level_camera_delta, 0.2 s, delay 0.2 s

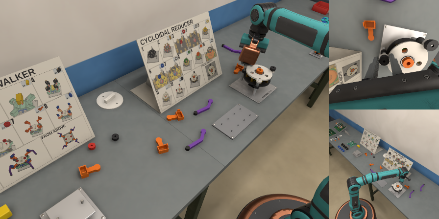R 424 636 1006, 1 100 0, 93 -1 -37, 29. Base. Camera 741, 5 69 72, 100 -7 0

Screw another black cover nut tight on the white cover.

R500500500500591500471 B500500500
